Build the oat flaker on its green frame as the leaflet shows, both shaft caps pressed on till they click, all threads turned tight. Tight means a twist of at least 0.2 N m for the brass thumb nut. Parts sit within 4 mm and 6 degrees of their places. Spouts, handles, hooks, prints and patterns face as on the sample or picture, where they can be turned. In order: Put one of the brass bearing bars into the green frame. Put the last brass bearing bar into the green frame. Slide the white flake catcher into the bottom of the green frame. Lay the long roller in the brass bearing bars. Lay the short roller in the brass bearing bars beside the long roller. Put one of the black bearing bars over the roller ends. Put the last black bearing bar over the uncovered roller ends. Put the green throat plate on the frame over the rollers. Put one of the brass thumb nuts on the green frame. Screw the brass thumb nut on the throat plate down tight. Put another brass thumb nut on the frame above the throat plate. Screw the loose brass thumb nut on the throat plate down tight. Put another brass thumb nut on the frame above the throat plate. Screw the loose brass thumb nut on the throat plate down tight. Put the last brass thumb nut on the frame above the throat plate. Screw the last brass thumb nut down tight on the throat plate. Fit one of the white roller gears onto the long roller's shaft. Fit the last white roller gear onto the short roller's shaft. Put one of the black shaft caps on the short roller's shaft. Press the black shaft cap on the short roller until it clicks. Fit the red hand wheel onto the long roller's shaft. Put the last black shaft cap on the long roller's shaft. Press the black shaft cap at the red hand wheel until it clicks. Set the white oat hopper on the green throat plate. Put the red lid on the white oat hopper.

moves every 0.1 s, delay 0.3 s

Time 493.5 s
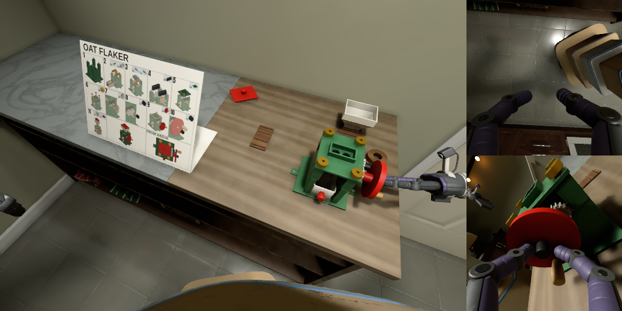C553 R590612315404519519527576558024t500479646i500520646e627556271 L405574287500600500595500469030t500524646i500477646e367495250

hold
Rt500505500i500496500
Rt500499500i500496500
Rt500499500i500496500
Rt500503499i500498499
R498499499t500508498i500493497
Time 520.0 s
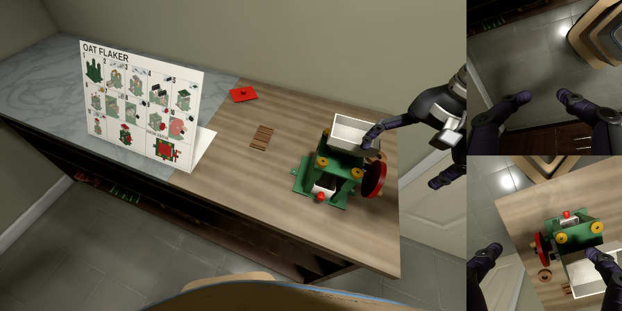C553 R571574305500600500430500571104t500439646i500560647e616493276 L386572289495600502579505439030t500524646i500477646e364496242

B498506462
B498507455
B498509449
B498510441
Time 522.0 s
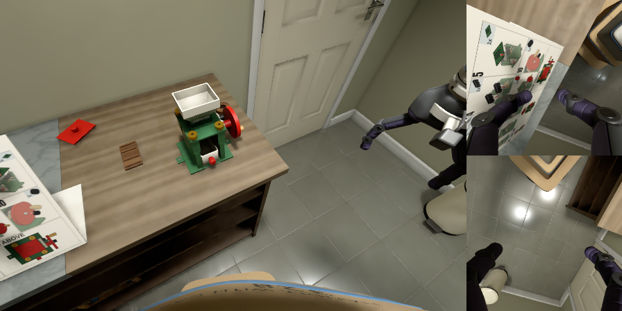C553 R572574305500600500430500571104t500439646i500560647e617493272 L386572289495600502579505439030t500524646i500477646e364496246

B498510435
B498510441
B498509450
B498507456
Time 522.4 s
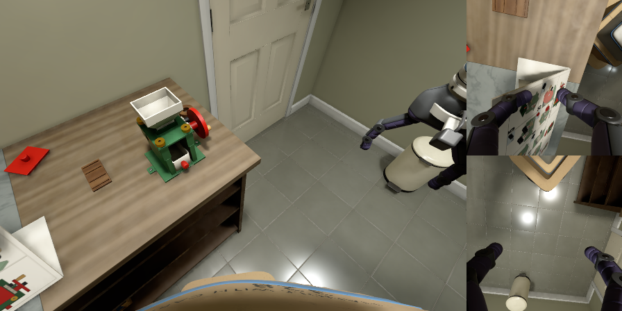C553 R572574305500600500430500571104t500439646i500560647e616493276 L386572289495600502579505439030t500524646i500477646e364496242

B498506462
B498505469
B499504477
B500502486
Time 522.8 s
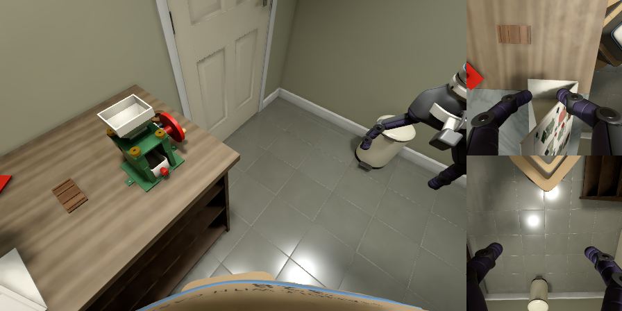C553 R572574305500600500430500571104t500439646i500560647e616493276 L387573289495600502579505439030t500524646i500477646e364496242

hold
hold
hold
hold
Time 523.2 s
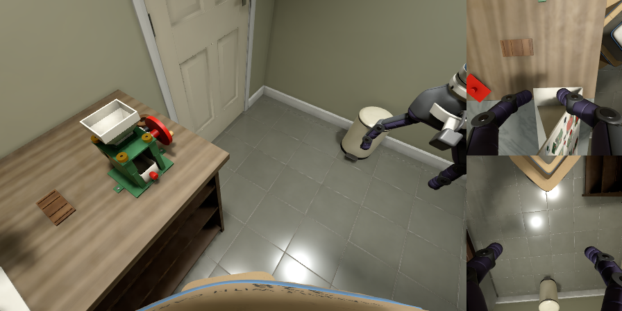C553 R572574305500600500430500571104t500439646i500560647e616493276 L386572290495600502579505439030t500524646i500477646e364496242

L492504501501491500500
L483510504502480500500
L476515505502468500500
L472518506503457501500
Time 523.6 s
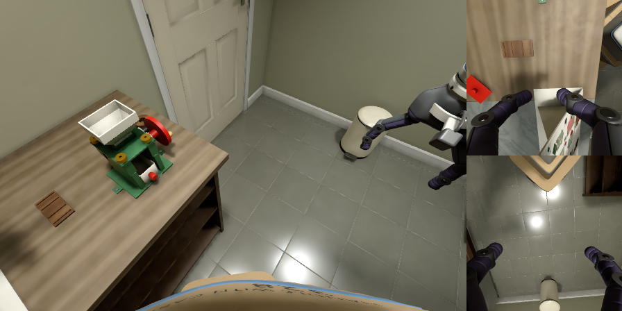C553 R572574305500600500430500571104t500439646i500560647e616493276 L386573290495600502580506440030t500524646i500477646e363497242

L471518507505451501500e495511501
L472517507506448501500
L473516506506446501500
L475515505506446501500
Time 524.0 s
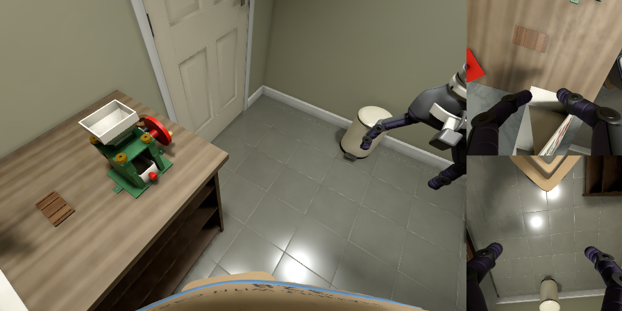C553 R572574305500600500430500571104t500439646i500560647e616493276 L376580293494600503599507487030t500524646i500477646e361503242

L476515505507446501500
L478514505508447500500e498508502
L478514505508446500500
L478512505508446500500
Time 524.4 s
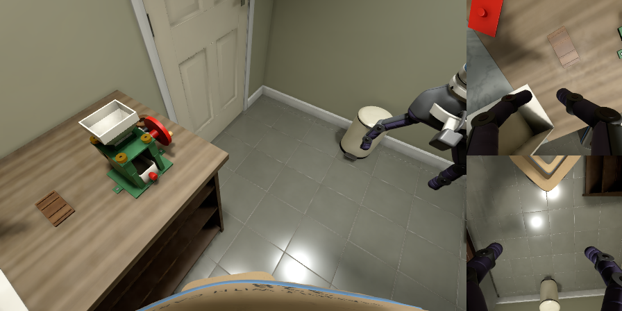C553 R572574305500600500430500571104t500439646i500560647e616493276 L365587296490599504580505560030t500524646i500477646e358508243

L479512505509447499500
L479513505509447499500
L479513505509447499500
L479513505510447499500
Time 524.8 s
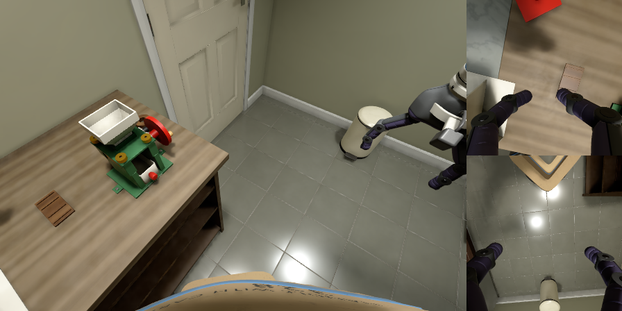C553 R572574305500600500430500571104t500439646i500560647e616493276 L356592298487599506523497597030t500524646i500477646e358511243

L479513505511446499500
L480512505511447498500e498515505
L479513505511447498500
L478514505511448498500
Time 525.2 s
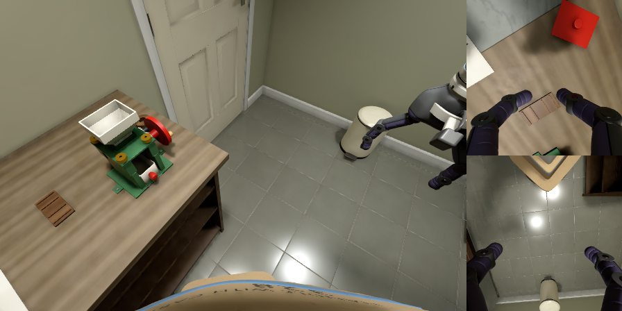C553 R572574305500600500430500571104t500439646i500560647e616493276 L347599301484598508449485585030t500524646i500477646e357516245

L477514506512448497500
L476514506513447497500
L474516506513447497500
L473516506513449497500e502517512
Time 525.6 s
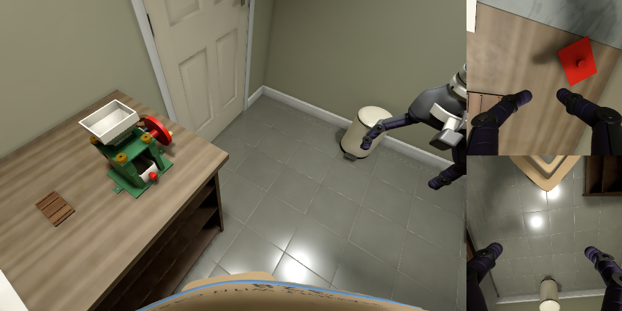C553 R572574305500600500430500571104t500439646i500560647e616493276 L336606304481598509403479514030t500524646i500477646e356522248

L472517507513451497500
L473517506512457498500
L477514506509468499500
L483510504507478499500
